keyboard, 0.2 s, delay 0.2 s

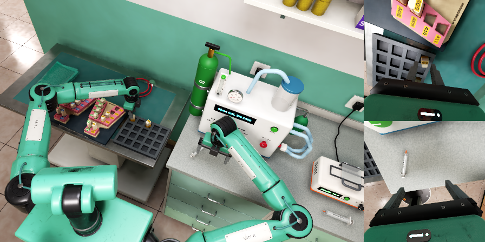R 236 992 542, 0 100 0, 93 0 -37, 110. L -137 1174 873, 0 100 -1, 21 1 98, 34. Camera 1248, 9 81 58, 99 -11 0

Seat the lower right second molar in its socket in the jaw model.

L> a1
